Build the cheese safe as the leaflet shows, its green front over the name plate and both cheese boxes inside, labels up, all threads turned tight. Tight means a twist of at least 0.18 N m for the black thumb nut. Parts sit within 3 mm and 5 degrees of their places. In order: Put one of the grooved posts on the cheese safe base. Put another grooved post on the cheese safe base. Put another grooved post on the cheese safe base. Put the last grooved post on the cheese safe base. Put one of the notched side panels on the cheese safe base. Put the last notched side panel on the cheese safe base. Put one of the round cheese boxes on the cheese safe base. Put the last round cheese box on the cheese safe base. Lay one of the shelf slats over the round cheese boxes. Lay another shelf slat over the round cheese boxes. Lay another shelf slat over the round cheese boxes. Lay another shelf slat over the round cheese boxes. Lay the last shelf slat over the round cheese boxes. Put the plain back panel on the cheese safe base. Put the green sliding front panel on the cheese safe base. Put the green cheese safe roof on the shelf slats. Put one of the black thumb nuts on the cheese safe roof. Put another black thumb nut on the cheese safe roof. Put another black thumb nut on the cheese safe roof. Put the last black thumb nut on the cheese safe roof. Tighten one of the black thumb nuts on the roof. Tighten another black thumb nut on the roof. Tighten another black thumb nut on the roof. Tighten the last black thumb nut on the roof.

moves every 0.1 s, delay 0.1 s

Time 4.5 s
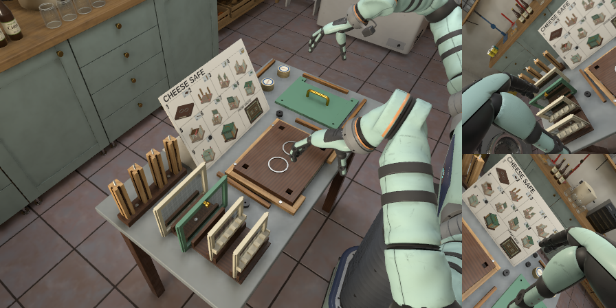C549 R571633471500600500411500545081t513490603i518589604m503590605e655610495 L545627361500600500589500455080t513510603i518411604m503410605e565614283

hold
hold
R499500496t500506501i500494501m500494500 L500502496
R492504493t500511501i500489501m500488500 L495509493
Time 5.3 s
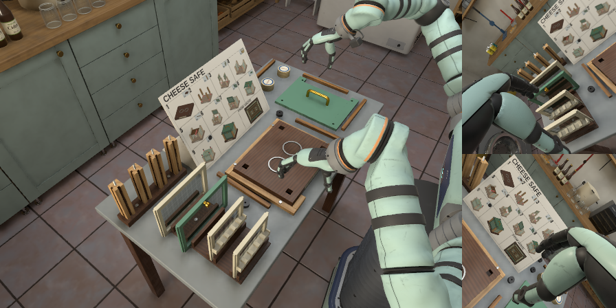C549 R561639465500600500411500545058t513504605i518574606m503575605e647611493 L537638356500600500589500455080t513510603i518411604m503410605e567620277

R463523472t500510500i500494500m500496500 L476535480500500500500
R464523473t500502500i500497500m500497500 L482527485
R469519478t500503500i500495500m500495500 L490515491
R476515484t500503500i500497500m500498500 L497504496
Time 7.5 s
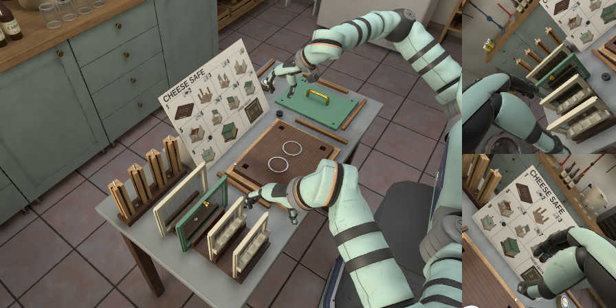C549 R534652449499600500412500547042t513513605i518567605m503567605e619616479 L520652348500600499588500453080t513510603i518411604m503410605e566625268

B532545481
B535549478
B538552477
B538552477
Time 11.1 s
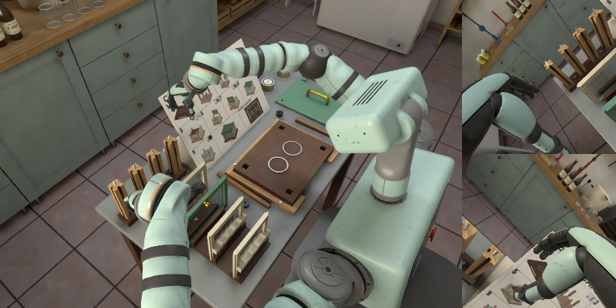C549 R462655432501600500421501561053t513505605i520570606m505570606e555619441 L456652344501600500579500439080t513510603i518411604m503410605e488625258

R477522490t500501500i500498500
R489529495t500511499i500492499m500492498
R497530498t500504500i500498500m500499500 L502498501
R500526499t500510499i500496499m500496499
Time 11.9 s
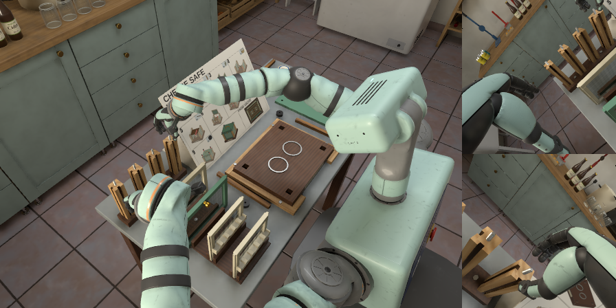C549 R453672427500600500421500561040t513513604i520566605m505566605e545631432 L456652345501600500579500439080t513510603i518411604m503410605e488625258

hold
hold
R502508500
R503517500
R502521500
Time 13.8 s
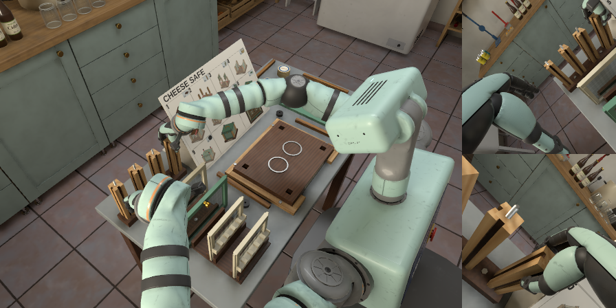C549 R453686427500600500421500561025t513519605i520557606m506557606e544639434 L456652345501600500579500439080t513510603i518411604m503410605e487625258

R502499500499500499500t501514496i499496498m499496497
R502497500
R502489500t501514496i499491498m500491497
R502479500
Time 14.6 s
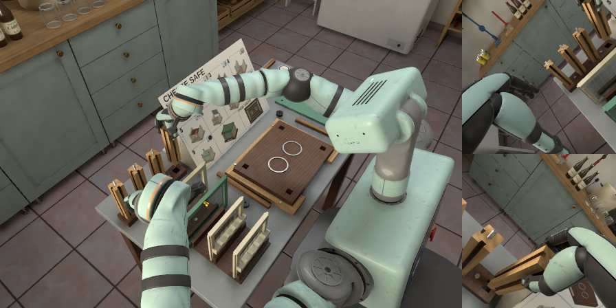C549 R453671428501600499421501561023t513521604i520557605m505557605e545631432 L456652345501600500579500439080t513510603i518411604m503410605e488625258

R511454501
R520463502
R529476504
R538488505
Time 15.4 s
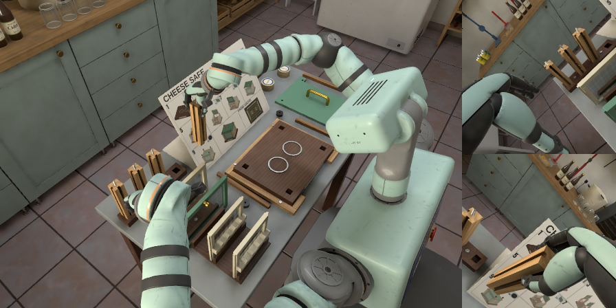C549 R479654432499600500421499561023t513521604i520557605m505557605e563616448 L456652345501600500579500439080t513510603i518411604m503410605e488625258

R557514519
R556515522
R554515524
R553514527
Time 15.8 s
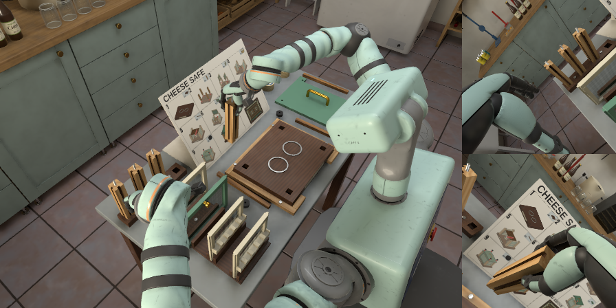C549 R503661441499600500420499561023t513521604i520557605m505557605e585617463 L456652345501600500579500439080t513510603i518411604m503410605e488625258

R552514530
R551514532
R549515535
R547515538
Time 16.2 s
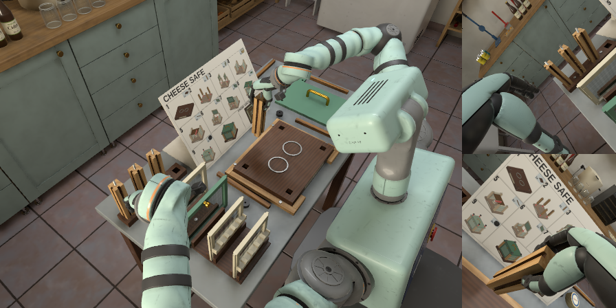C549 R524667455499600500421500561023t513521604i520557605m505557605e610622470 L456652345501600500579500439080t513510603i518411604m503410605e488625258

R544514539
R540513537
R531512531
R522510522
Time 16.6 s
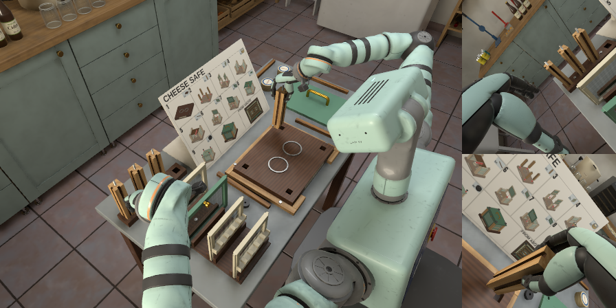C549 R542674471500600500421500561023t513521604i520557605m505557605e634627468 L456652345500600500579500439080t513510603i518411604m503410605e488625258

R512506512
hold
hold
hold
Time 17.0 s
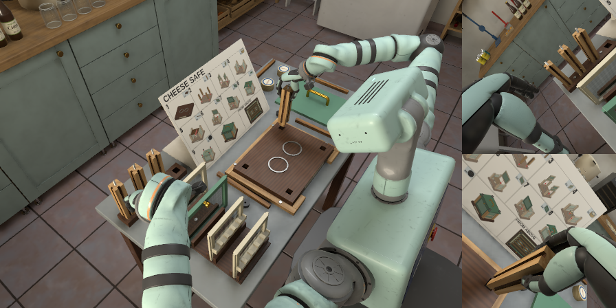C549 R547677476500600500421500561023t513521604i520557605m505557605e640628466 L456652345500600500579500439080t513510603i518411604m503410605e487625258

hold
hold
R500498498
hold
hold
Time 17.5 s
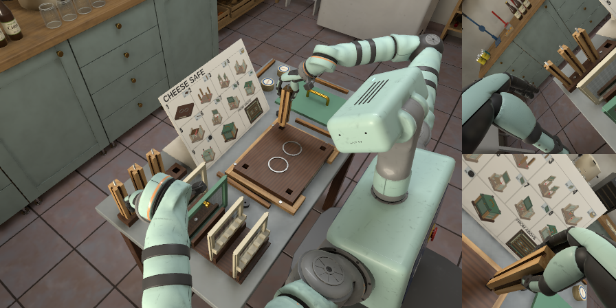C549 R546677476500600500421500561023t513521604i520557605m505557605e640628466 L456652345500600500579500439080t513510603i518411604m503410605e487625258

hold
R500503499
R500507499
R500509499
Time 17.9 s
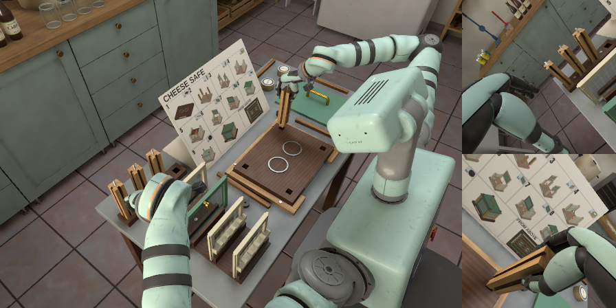C549 R546678476500600500421500561023t513521604i520557605m505557605e639628466 L456652345500600500579500439080t513510603i518411604m503410605e487625258

R500509499501500500500
R501508499
R501508499
R501506499
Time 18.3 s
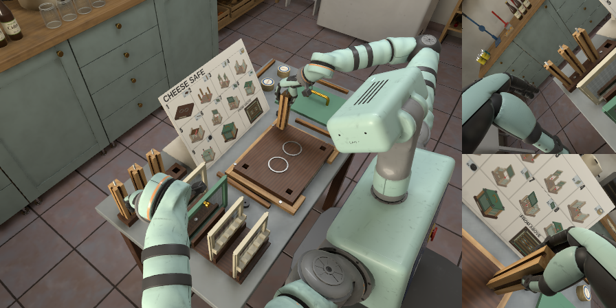C549 R546683476500600501421500561023t513521604i520557605m505557605e639629466 L456652345500600500579500439080t513510603i518411604m503410605e487625258

R501503499
R501501499
hold
hold
hold
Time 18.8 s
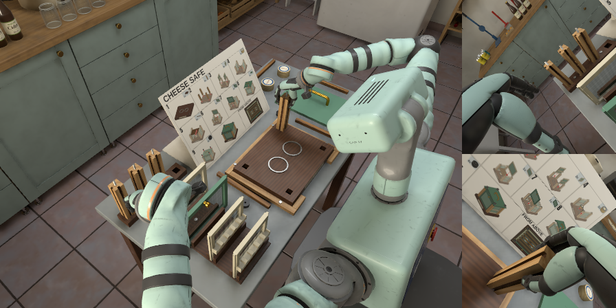C549 R546685476500600501421500561023t513521604i520557605m505557605e639629467 L456652345500600500579500439080t513510603i518411604m503410605e487625258

Li501500500
Lm501500500
Li502500500m502500500
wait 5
R501499500t501512497i499494499m500494498 L497501504500495500500t500495501i500508501m500506500
Rt500504499i500500499m500500499 L493503509500490500500t500489501i500514501m500511500
Rt500495500i500506500m500506500 L489506515500484500500t500489501i500514501m500512500
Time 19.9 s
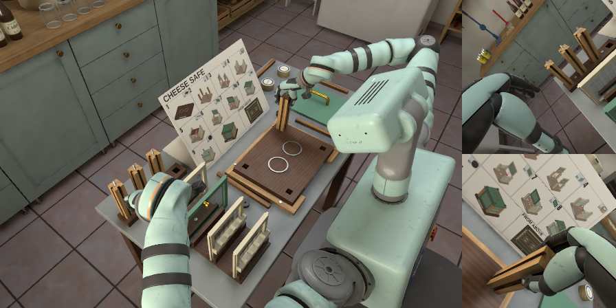C549 R546685476500600501421500561023t513521604i520557605m505557605e639629467 L456652345500600500580500440080t513510603i520411604m505411605e486625259

R500498500t500492500i500508500m500508500 L485508520500478500500t500488500i500511500m500512500
Rt500491500i500508500m500508500 L480511524500473501500t500489500i500510500m500512500
R501496500t500495500i500504500m500504500 L478512527500470501500t500490500i500503500m500507500
R501488499i500501500 L478512528500469501500t500495500i500504500m500505500
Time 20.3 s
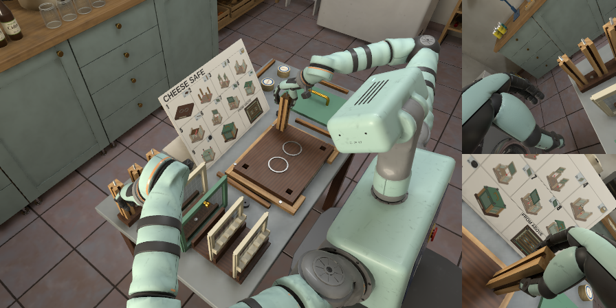C549 R546685476500600501421500561037t513515604i520565605m505565605e638629467 L448657354501600500595499470054t513495605i520430606m505427605e477625272

R501478499 L477512529500468501500t500496500m500503500
R502470499500501500500 L477513528500468501500t500494499i500505499m500504499
R504464499500503500500 L478513528500468501500t500499500i500501500m500502500
R508464499500509500500 L477512528500468501500t500494500i500503500m500504500
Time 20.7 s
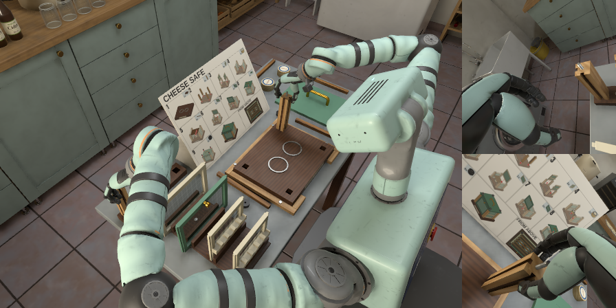C549 R546677476500600501421500561041t513513604i520566605m505566605e639628466 L438663366502600500599498517042t513488604i520434605m505433605e469624295

R513467499500515500500 L477512528499469502500t500502500i500499500m500500501
R517467500500520500500 L478512527499469502500i500499500m500499500
R519467500499522500500 L479511525500471501500t500503500
R516471499499520500500 L483509520501477501500
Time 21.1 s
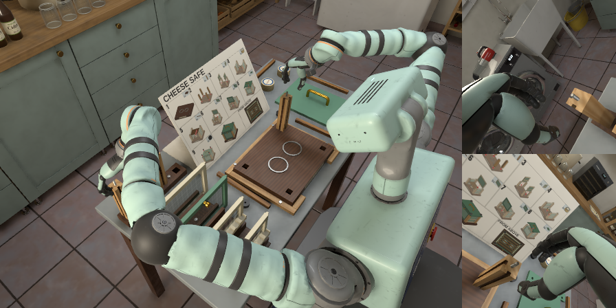C549 R551662476500600500435500576041t513513604i520566605m505566605e641625464 L427669379501600499579499561040t513487604i520435605m505434605e470624322

R511478498500515500500 L488506514501483502500
R506488498501508499500 L494503506500491502500
L499500501500497501500
R500498498500500500500
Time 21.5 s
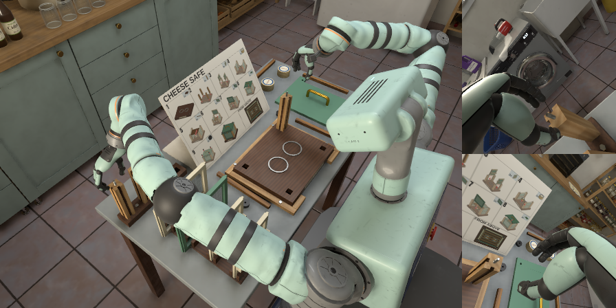C549 R556653476500600500454500589041t513513604i520566605m505566605e641624464 L421672386501600500561500580042t513488604i520434605m505433605e475629340

hold
R501498499
hold
hold
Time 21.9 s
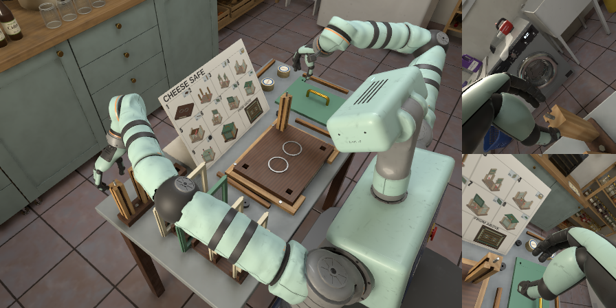C549 R556653476500600500454500589041t513513604i520566605m505566605e641624464 L421672386500600500560500580042t513488604i520434605m505433605e475629341

L501499497
L500499496
hold
hold
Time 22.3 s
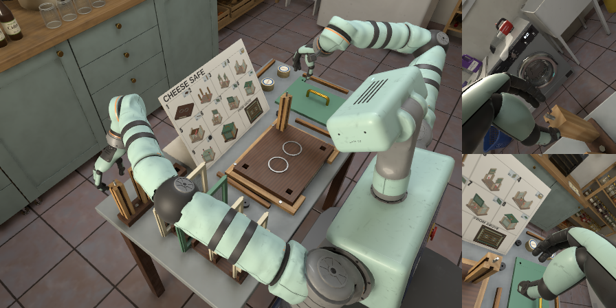C549 R556653476500600500454500589041t513513604i520566605m505566605e641624464 L421672386500600500560500580042t513488604i520434605m505433605e475629340

hold
L502508498501500500500
L502517498501501500500
L501521498
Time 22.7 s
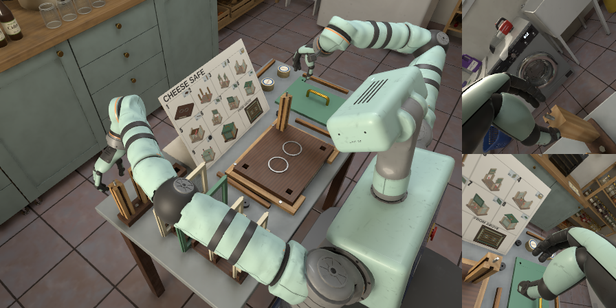C549 R556653476500600500454500589041t513513604i520566605m505566605e641624464 L421674386500600500560500580042t513488604i520434605m505433605e474630340

L501522498
L501520498
L501516498
L502508499
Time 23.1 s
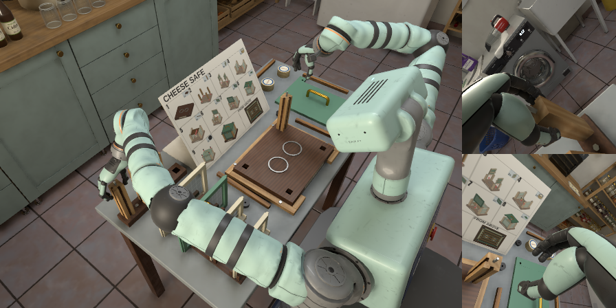C549 R556653476500600500454500589041t513513604i520566605m505566605e641624464 L421684385500600500561500579042t513488604i520434605m505433605e472634338

hold
hold
hold
L500499498t500494500i500506500m500505500
Lt500488500i500511500m500511500
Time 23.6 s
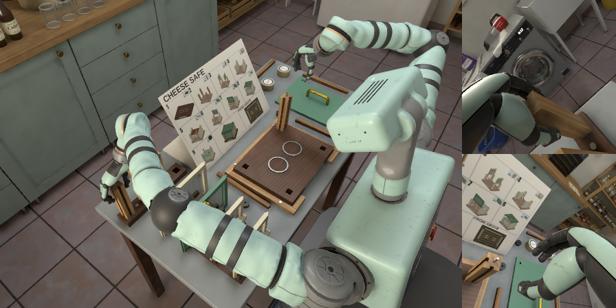C549 R556653476500600500454500589041t513513604i520566605m505566605e641624464 L421686386500600500561500579042t513488604i520434605m505433605e472635338

L500499498t500488500i500512500m500512500
Lt500498500i500501500m500501500
L501499499t501494499i500502499m500500499
Lt501488497i499504498m500502498
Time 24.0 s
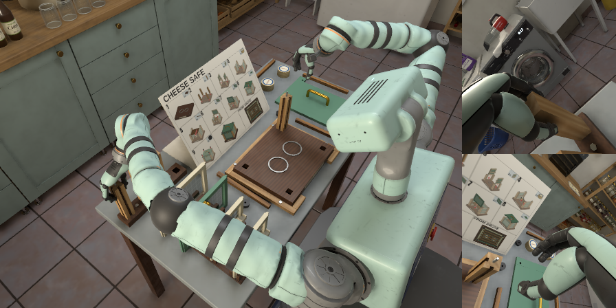C549 R556653476500600500454500589041t513513604i520566605m505566605e641624464 L421686385500600500561500579027t513482605i520442606m505442606e472635338

Lt501486496i499507498m500506498
L501497498
L501489498t501486496i499509498m500508498
L501480498
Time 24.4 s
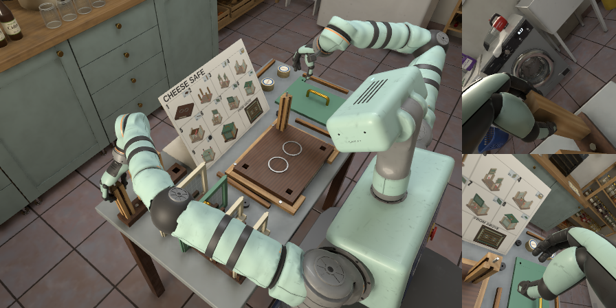C549 R556653476500600500454500589041t513513604i520566605m505566605e641624464 L421686386500600500561500579025t513479604i520441605m506441605e472635338

L505472497500502501500
L511466496500506501500
L520465494500513500500
L528465493500519499500
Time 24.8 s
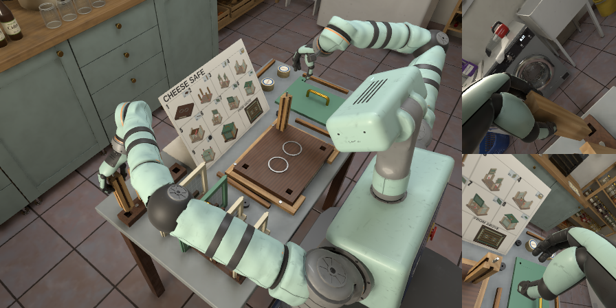C549 R556653476500600500454500589041t513513604i520566605m505566605e641624464 L424674385499600500566500575025t513479604i520442605m506442605e473629335

L533462493500522499500
L535460493500524500500
L536460494500525500500
L535461495499524499500
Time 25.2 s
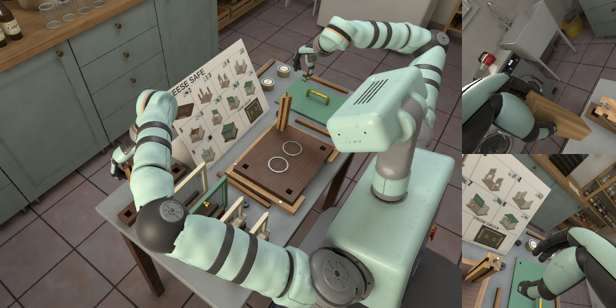C549 R556653476500600500454500589041t513513604i520566605m505566605e641624464 L438658383499600501588501548025t513479604i520442605m506442605e472617321

L532468496499522499500
L531476497500521499500
L534486498500524499500e497504485
L538494498499527499500
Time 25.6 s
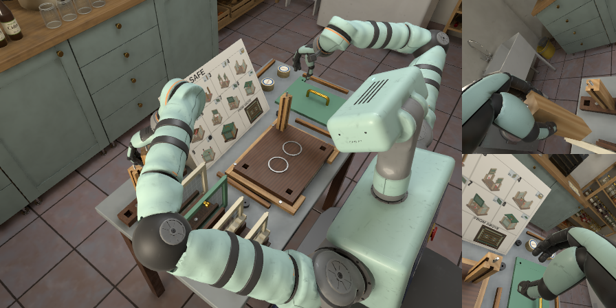C549 R556653476500600500454500589041t513513604i520566605m505566605e641624464 L453646382499600501599501515025t513479604i520442605m506442605e474611311

L542498499499530499500
L544498500500532499500
L545498501500532499500
L545499502500532499500
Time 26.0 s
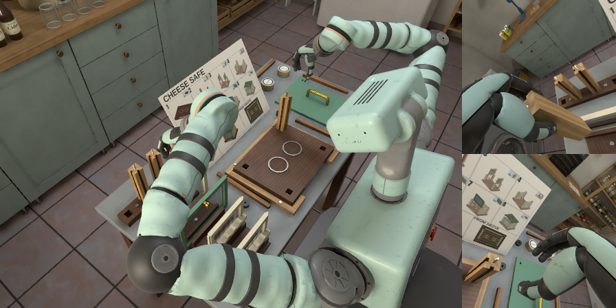C549 R556653476500600500454500589041t513513604i520566605m505566605e641624464 L471645382499600500595501470025t513479604i520442605m506442605e472615304

L545499504500532499500
R500499499 L545499506500532499500e493515507
L543503507499532499500
L542509507499531499500
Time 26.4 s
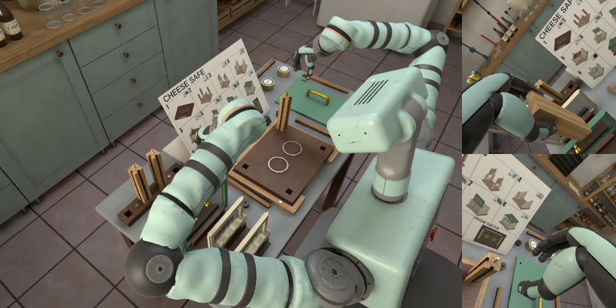C549 R556653476500600500454500589041t513513604i520566605m505566605e641624464 L490646384499600500571501429025t513479604i520442605m506442605e471619304

L541515508500531499500
L541520509500530499500
L541523510500530499500t502486497m499507498
L541524511500530499500e494537531
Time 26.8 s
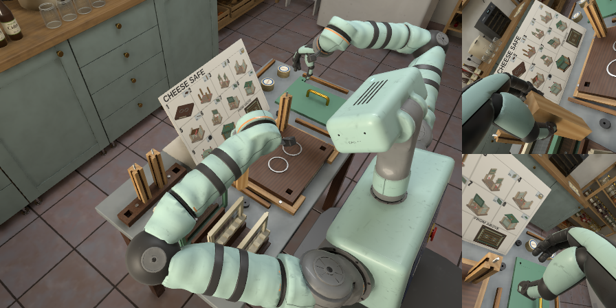C549 R556653476500600500454500589041t513513604i520566605m505566605e641624464 L508654389498600500532500405025t513479604i520442605m506442605e468627311

L540523512500530499500
L540523513500530499500
L540523515501530499500
L539523515501529499500
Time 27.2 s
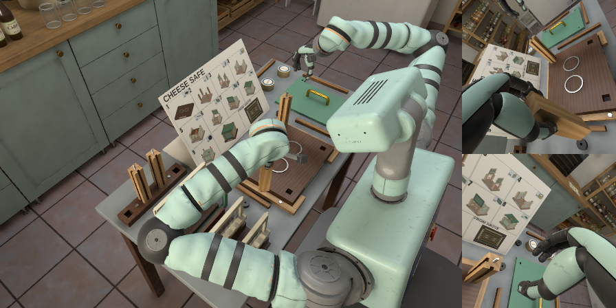C549 R556653476500600500454500589041t513513604i520566605m505566605e641624464 L525664395498600500487500401025t513480604i520442605m505442605e467641326

L538522515500529499500e515542536
L536521515500527499500
L530518513501522499500
L521514509501516499500
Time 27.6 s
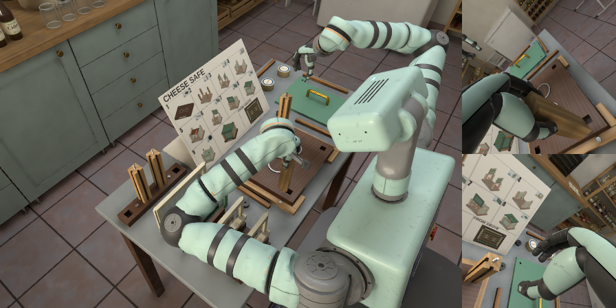C549 R556653476500600500454500589041t513513604i520566605m505566605e641624464 L541674402499600500448499414025t513480604i520442605m505442605e473657342

L511507504
L504501500500502500500
hold
hold
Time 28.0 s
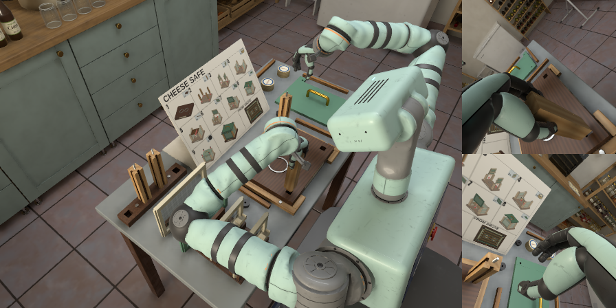C549 R556653476500600500454500589041t513513604i520566605m505566605e641624464 L545677404499600500440500420025t513480604i520442605m505442605e476662347

L500498499501500499500
hold
L500501498500501500500
L501505499
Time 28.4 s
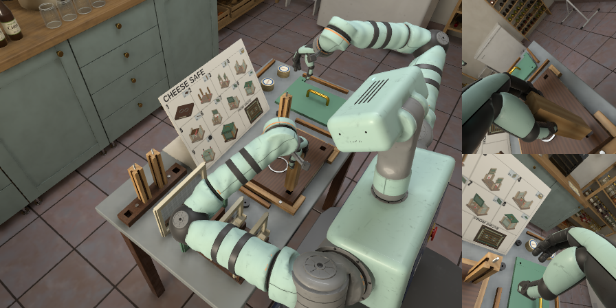C549 R556653476500600500454500589041t513513604i520566605m505566605e641624464 L545677404500600501439501421025t513480604i520442605m505442605e476663346

L501507499500501500500
L500508499500501500500
L500508499
L501508498
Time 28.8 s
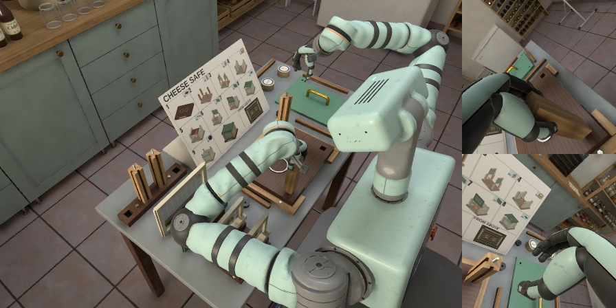C549 R556653476500600500454500589041t513513604i520566605m505566605e641624464 L545681404500600500438500421025t513480604i520442605m505442605e476666346

L501507498
L500505499e502511499
L500503499
hold
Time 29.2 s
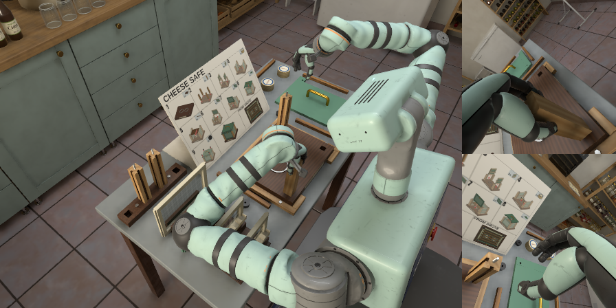C549 R556653476500600500454500589041t513513604i520566605m505566605e641624464 L545685404500600500438500422025t513480604i520442605m505442605e477670345

hold
Lt500485496m500506498
hold
Lt500492498i500504499m500503499
Lt501500500i500501500m499500500
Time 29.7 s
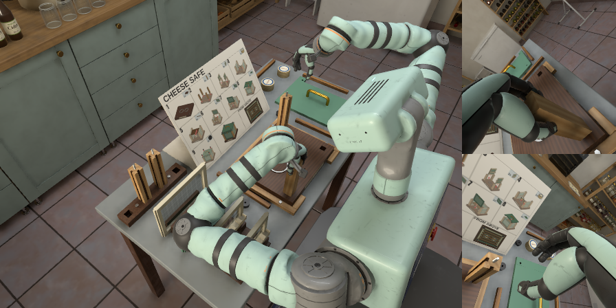C549 R556653476500600500454500589041t513513604i520566605m505566605e641624464 L545685404500600500438500422025t513480604i520442605m505442605e477670345

Lt500501500i500499500m500499500
Lt500501500i500498500m500498500
Lt500502500i500497500m500498500
Lt500502500i500497500m500497500
Lt500506500i500494500m500494500
hold
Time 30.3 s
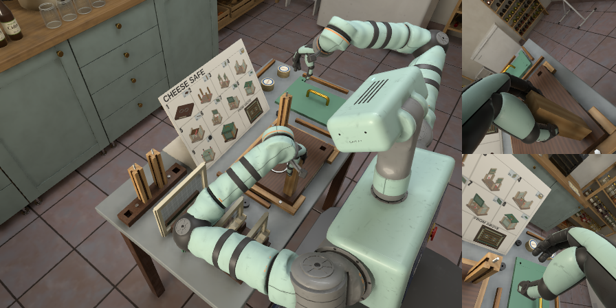C549 R556653476500600500454500589041t513513604i520566605m505566605e641624464 L545685404500600500438500421032t513483604i520438605m505439605e477670345

Li500496500m500496500
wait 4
L500498498
hold
L500497499
L501493499
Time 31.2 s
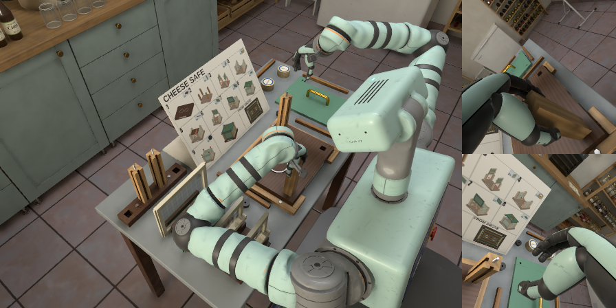C549 R556653476500600500454500589041t513513604i520566605m505566605e641624464 L545685404500600500438500421042t513488604i520434605m505434605e477670345

L501484499
L500474498
L499466498
L493465499
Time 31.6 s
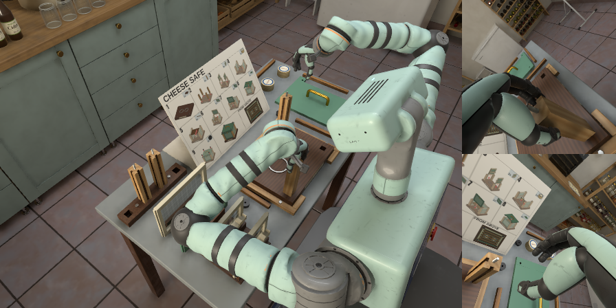C549 R556653476500600500454500589041t513513604i520566605m505566605e641624464 L545679404500600500438500421042t513488604i520434605m505434605e476664347

L483470498501500501500e494482494
L472480497502500502500e491494486
L461490497502500502500e488503478
L451497497502500502500e487509472
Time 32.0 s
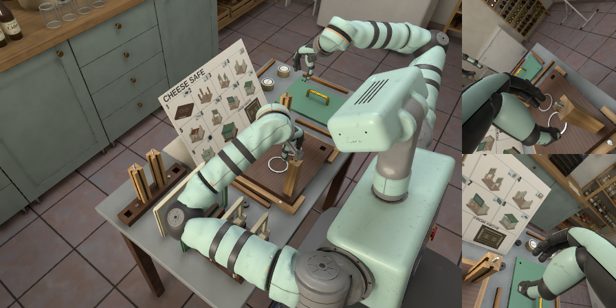C549 R557653476500600500454500589041t513513604i520566605m505566605e641624464 L538666404498600502438500421042t513488604i520434605m505434605e473656344

L444500497502500503500e488511470
L440500496502500504500e490511471
L439500496502499504500e492510474
L439500497502499504500e494509477
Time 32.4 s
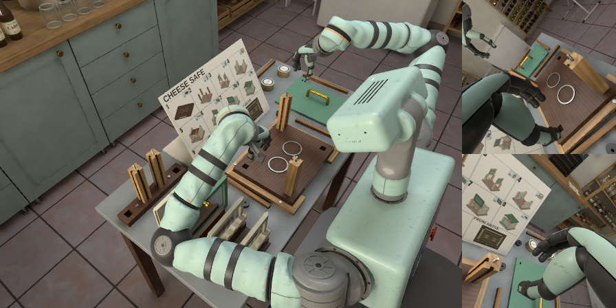C549 R556653476500600500454500589041t513513604i520566605m505566605e641624464 L514666403495600505438501422042t513488604i520434605m505434605e468660331

L439500497503500504500
L439501497503500505500
L439501496502499505500
L440500496502499504500
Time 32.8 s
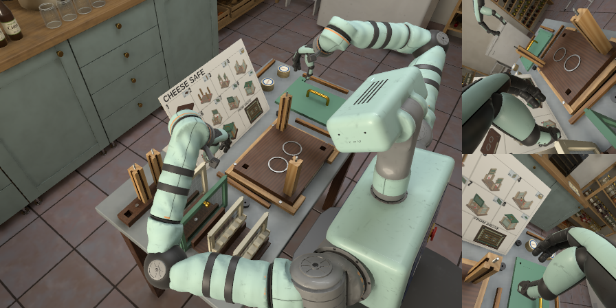C549 R556653476500600500454500589041t513513604i520566605m505566605e641624464 L487667402490599509438501421042t513488604i520434605m505434605e466663321

L439500497502499504500
L439500497503499504500e501501505
L439501497503500505500
L443502497502500505500
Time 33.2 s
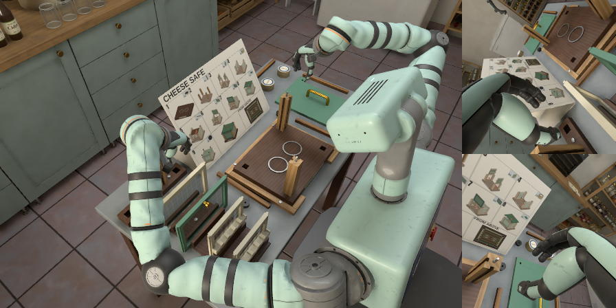C549 R556653476500600500454500589041t513513604i520566605m505566605e641624464 L459667401486598512439501421042t513488604i520434605m505434605e466663320

L449502497502499504500
L459506498502499504500
L470512498
L482511499
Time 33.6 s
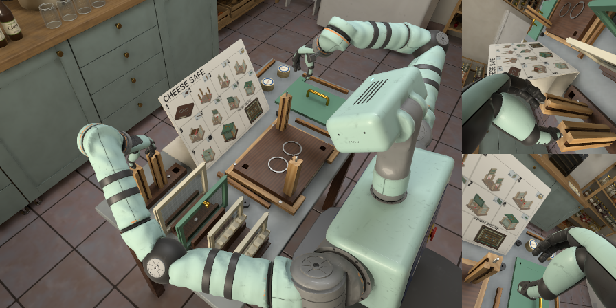C549 R556653476500600500454500589041t513513604i520566605m505566605e641624464 L437669400481597516439501421042t513488604i520434605m505434605e466660324

L494505500
L500500499
hold
L501499499
